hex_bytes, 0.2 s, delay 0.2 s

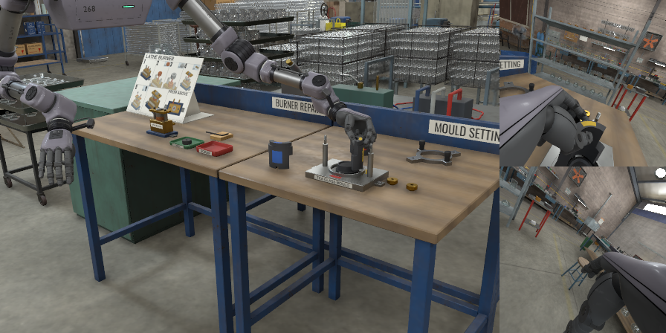R -499 461 1247, 6 95 -29, 22 -30 -93, 96, tips 15 -12 123, 26 105 124, 5 106 125, -16 106 122, -40 102 103. L 311 443 1425, -8 58 -81, -99 7 15, 12, tips 15 -34 124, 22 -61 125, 5 -60 126, -12 -43 55, -28 -40 51. Base. Camera 552, -1 33 94, 100 4 0

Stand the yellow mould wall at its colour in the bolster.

8008008008008008000008008008008008008008008008008008008008008008007F2819807800800800FFF800800800800800800800800800800800800800800800800800800
